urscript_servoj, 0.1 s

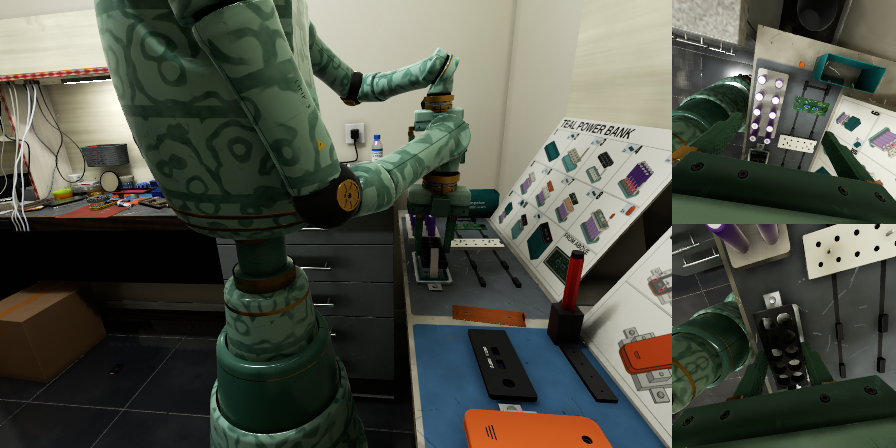R joints 19 -5 -43 88 144 130 -85, 344 12 48, -6 4 -100, 99 -13 -7, 46. L joints 49 48 -57 112 104 -120 -3, 409 244 180, 1 0 -100, 99 -13 1, 110. Torso joints 430. Base. Camera 173 -648 338, -3 94 -33, 100 1 -6
servoj([0.3396, -0.0888, -0.7437, 1.5318, 2.5206, 2.2757, -1.4780]) # right
rq_move(148) # right
servoj([0.8511, 0.8424, -0.9866, 1.9525, 1.8077, -2.0977, -0.0602]) # left
rq_move(0) # left
set_torso([0.430])
set_base([0.000, 0.000, 0.0000])

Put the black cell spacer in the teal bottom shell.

servoj([0.3311, -0.0774, -0.7399, 1.5431, 2.5226, 2.2746, -1.4819]) # right
rq_move(169) # right
set_base([0.000, 0.000, -0.0001])
